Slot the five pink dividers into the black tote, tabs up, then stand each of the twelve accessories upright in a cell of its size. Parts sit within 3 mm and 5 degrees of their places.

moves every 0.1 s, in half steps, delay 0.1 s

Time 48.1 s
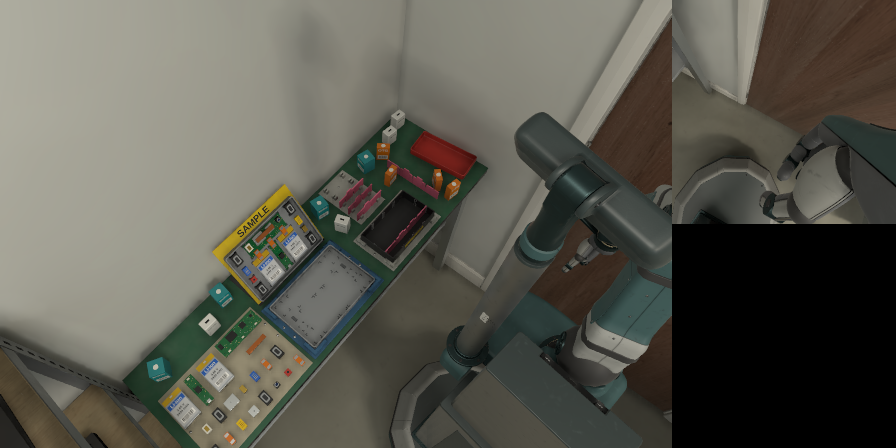C561 R636793376451580465565560547004t517528624i519551607m506543571e624662332

R499500502 B522500564
B524500571
B526501578
B528501585
B530502589
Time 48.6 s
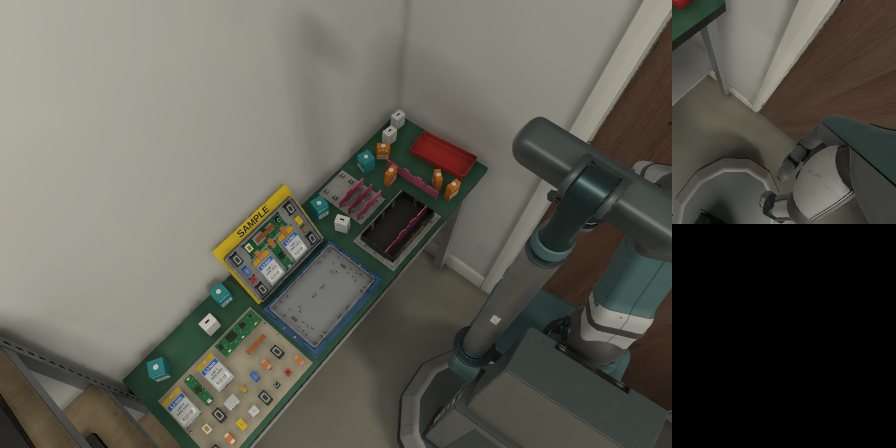C561 R625793390460580455553560560004t517528624i519551607m506543571e623662346

B531502593
B532503595
R498500499 B533503596
B533503596
B532503594
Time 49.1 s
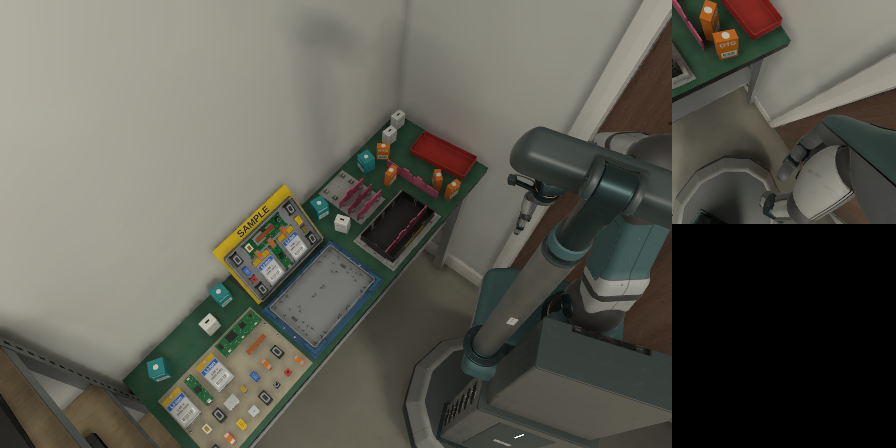C561 R606793406475580445533560573004t517528624i519551607m506543571e617662363

B532504593
B531504590
B530504586
B529503578
B527503572
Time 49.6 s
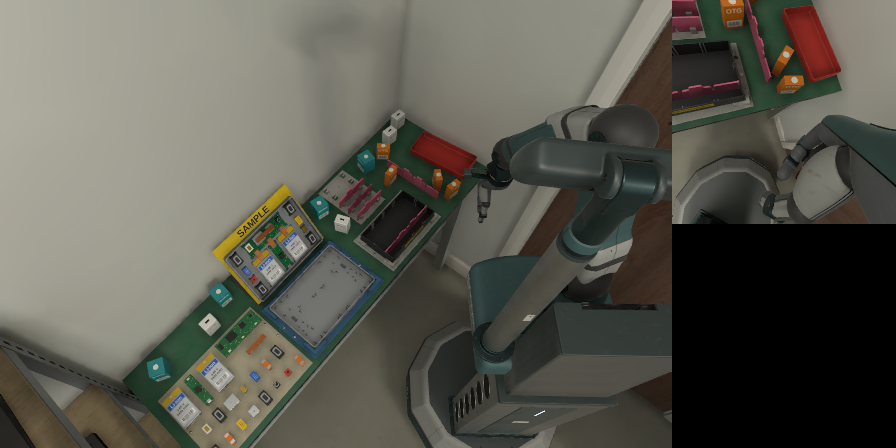C561 R582793414493580440508560580004t517528624i519551607m506543571e606662377

B525503566
B522503560
B520502551
R502500501 B517502543
B514502536
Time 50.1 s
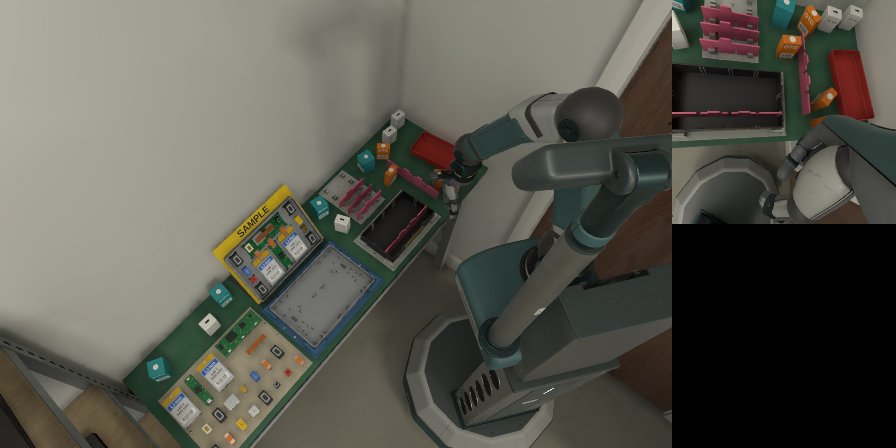C561 R564793416507580441491560580004t517528624i519551607m506543571e596662385

B510502528
B507502519
B504502510
R502500501
hold
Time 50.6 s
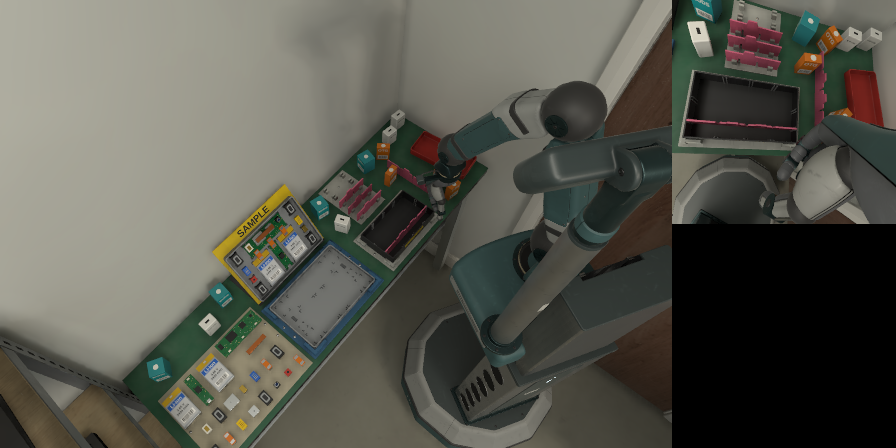C561 R558793416511580441485560579004t517528624i519551607m506543571e593662387

hold
hold
hold
R499500510500506500500 B500500500
R495500526500514500500
R487506561500532500500
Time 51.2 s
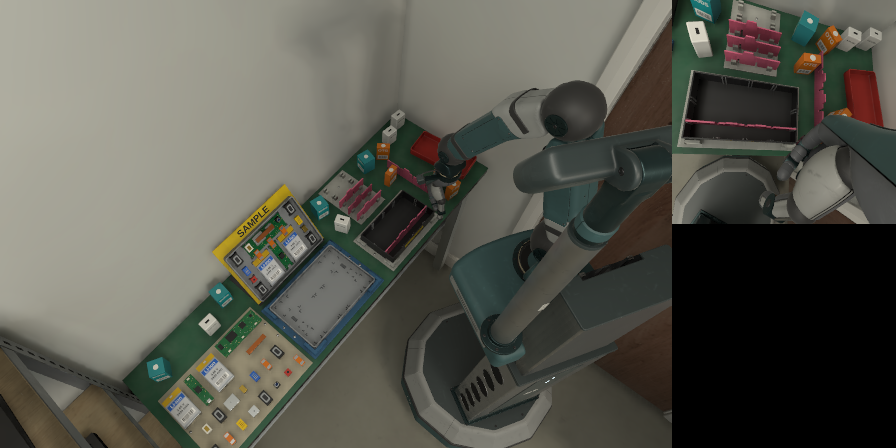C561 R558793418509580441487560579004t517528624i519551607m506543571e593662388

R481514595500548500500
R476536621500558500500
R472556632500562500500
R469572635500564500500
R469580635500562500500
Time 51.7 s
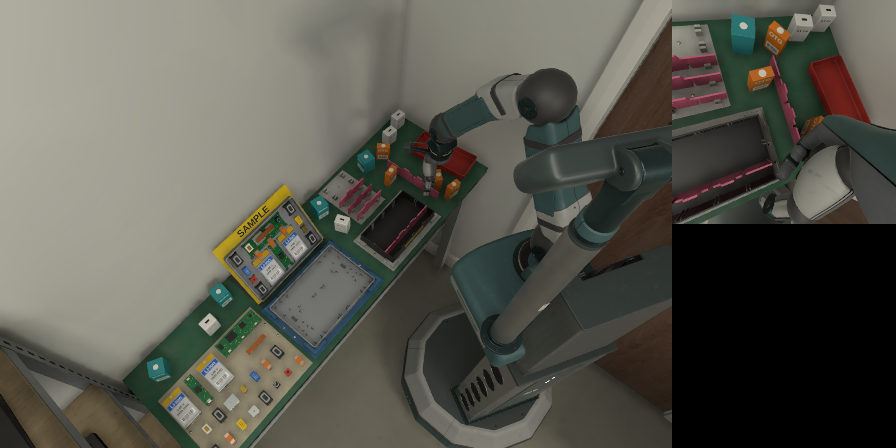C561 R551802445482580442524561576004t517528624i519551607m506543571e584674410

R473580626502556501500
R475572612502548501500
R484548577502534501500
R490526541502518501500
R497510516
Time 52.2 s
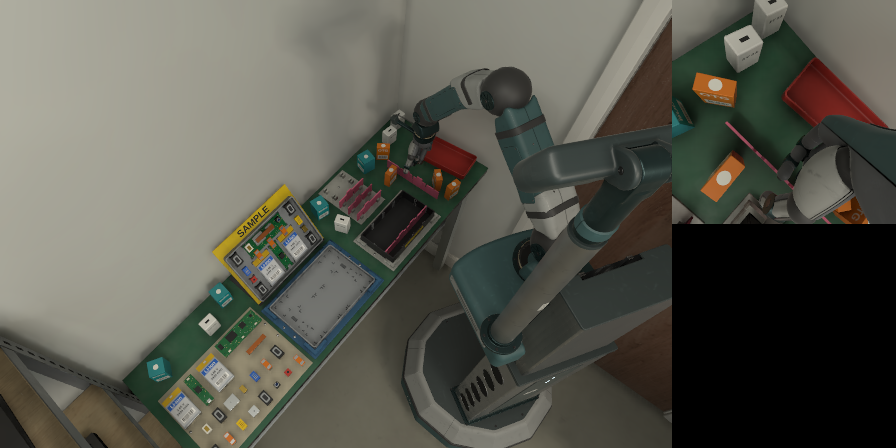C561 R544818472461579453552561560004t517528624i519551607m506543571e579692427

R498504506502502501500
R499500502
hold
hold
hold
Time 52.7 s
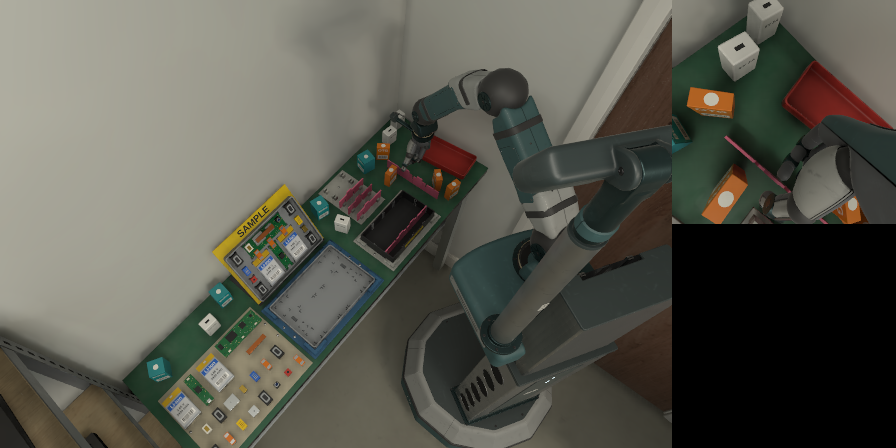C561 R544819474460580455553560559004t517528624i519551607m506543571e579692427

R500512500
R502524501500498500500
R502530501
R500526500
R497520497
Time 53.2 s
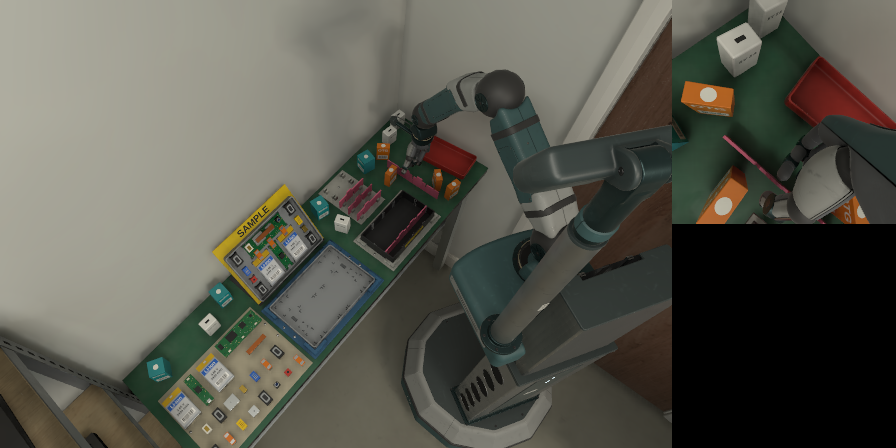C561 R544824474461580454553560560004t517528624i519551607m506543571e578696429

R494512494
hold
R499502497500498500500
hold
hold
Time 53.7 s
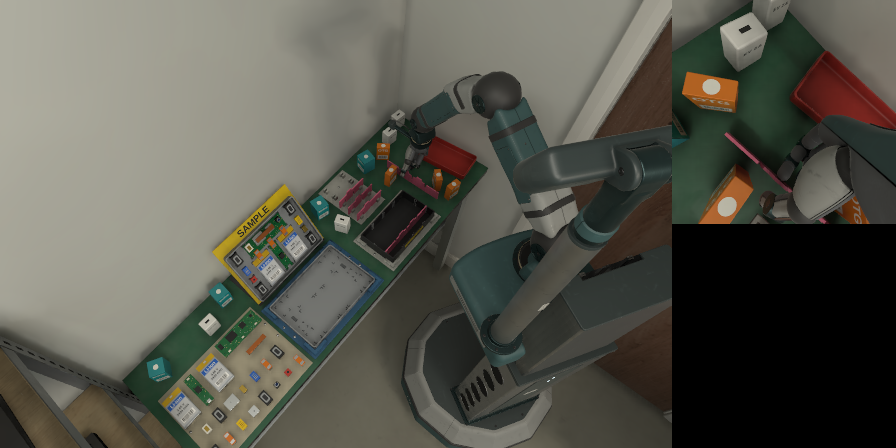C561 R543826473461580454552560560004t517528624i519551607m506543571e577697430

hold
Rt500495500
Rt501509499
hold
hold
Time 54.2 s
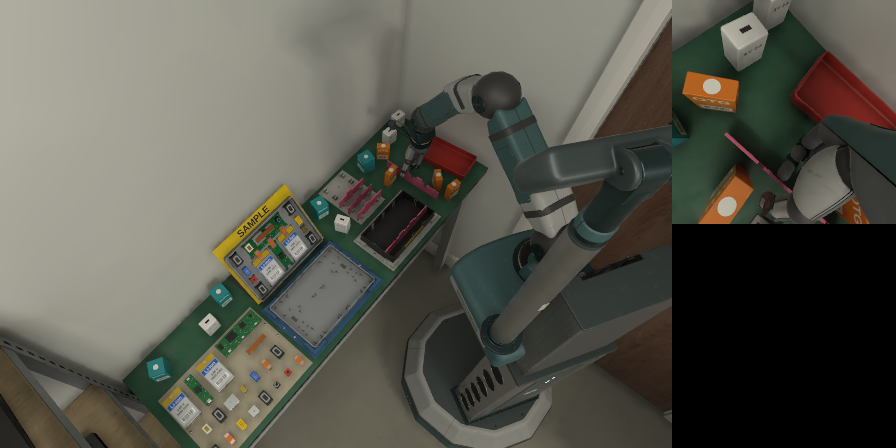C561 R543826473461580454552560560000t517533623i519551607m506543571e577697430

Rt501510498
Rt501510498
Rt501510498
Rt502510497
Rt502510497i500499500
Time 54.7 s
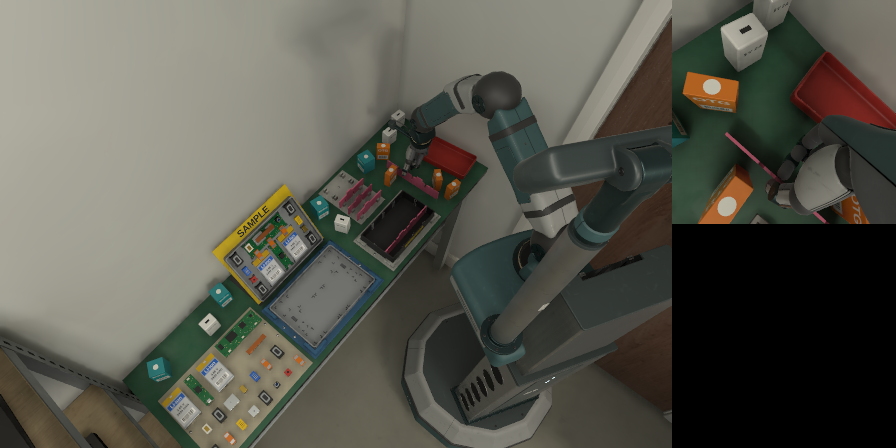C561 R543826473461580454552560560000t518542622i519552608m506543571e577697430

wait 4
R501500498
hold
R500498500
R500494500
R500488500
